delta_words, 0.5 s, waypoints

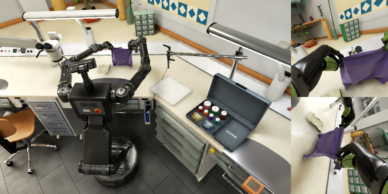R -190 1025 1663, 0 87 50, -93 -18 31, 0, tips 17 56 118, 25 58 126, 5 44 120, -10 43 56, -22 42 51. L -398 1019 1682, 45 83 34, -6 41 -91, 0, tips 19 -54 119, 30 -55 126, 5 -42 119, -10 -43 56, -22 -42 51. Base. Camera 1235, -4 71 70, 100 6 0

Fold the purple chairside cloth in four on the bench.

R left 3 down 22 near 34 tipnear 6 tipleft 2t503517489i495481492m500495497r500500500l501499501 L left 3 down 22 near 34 tipaway 0t501481488i489518491m500505497r500500500l501501501 B500500500
